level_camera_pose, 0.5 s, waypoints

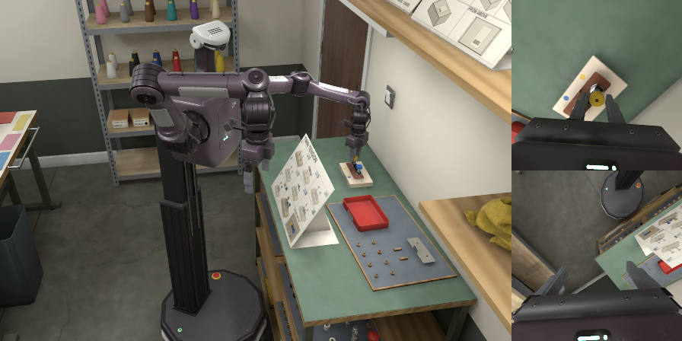R -2 741 1097, 0 100 0, 39 0 92, 110. L 451 1148 1865, 0 100 0, 75 0 66, 33. Base. Camera 1238, -1 55 84, 100 1 0
R499685524500600500539500592110 L613787716500600500575500566033 B500500500

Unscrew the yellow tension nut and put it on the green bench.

L613787716500600499591500458033
